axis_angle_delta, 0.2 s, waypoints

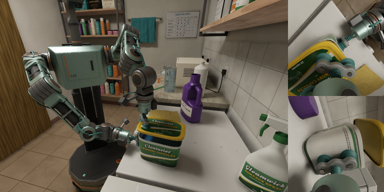R 674 169 61, 74 68 2, -1 -1 100, 0. L 684 177 157, -1 0 -100, -99 12 1, 0. Camera 1077 -18 466, -82 41 -40, 45 89 -1

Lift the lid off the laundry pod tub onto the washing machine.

right position: 0.0 0.0 0.0; rotation: 0.70 -0.39 0.60 0.2; gripper: 4.0
left position: 0.0 1.3 0.1; rotation: 0.25 -0.76 -0.60 0.5
